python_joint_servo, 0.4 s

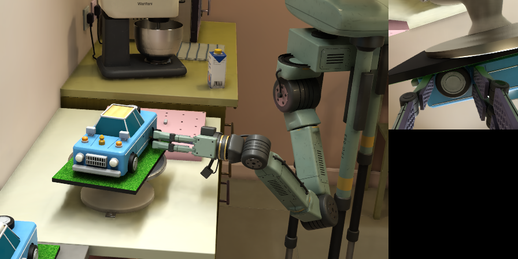R joints -98 33 56 126 -94 -61 47, 685 171 990, 86 -51 0, 49 83 26, 54. Torso joints 612. Base. Camera 1088 1668 1662, -29 -88 -38, -96 29 5
arm.servo_j([-1.712, 0.578, 0.976, 2.206, -1.647, -1.059, 0.815])
arm.gripper.move(0.054)
torso.move(0.612)
base.move(0.000, 0.000, 0.000)

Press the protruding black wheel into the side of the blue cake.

arm.servo_j([-1.787, 0.534, 1.008, 2.277, -1.596, -1.068, 0.773])
